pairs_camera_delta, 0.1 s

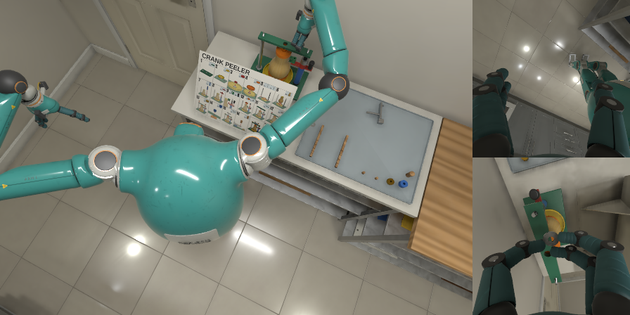R 253 -447 1023, -1 30 95, -57 78 -25, 11, tips 0 -17 130, 12 17 131, -12 5 129. L -621 -133 938, 0 30 95, 100 -9 3, 126, tips 0 75 145, 12 -74 147, -12 -74 147. Base. Camera 1131, 0 -30 -95

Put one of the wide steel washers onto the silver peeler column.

R: position x=-44 y=-26 z=+15 rotation rx=+0.0 ry=+0.5 rz=+1.4 grip=-11 thumb thumb_x=+0 thumb_y=+4 thumb_z=-2 index index_x=+0 index_y=-6 index_z=-3 middle middle_x=+0 middle_y=+0 middle_z=+0 | L: position x=+0 y=+0 z=+0 rotation rx=+0.1 ry=+0.0 rz=+0.0
